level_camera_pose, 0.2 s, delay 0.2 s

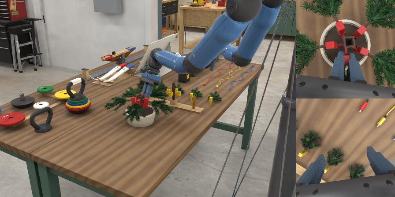R 348 602 1904, -11 99 7, 96 9 26, 94. L -21 627 1522, -30 92 -27, -67 0 74, 13. Base. Camera 763, 0 39 92, 100 1 0
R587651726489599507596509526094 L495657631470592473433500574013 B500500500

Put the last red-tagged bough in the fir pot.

L495658631470592473433500574000
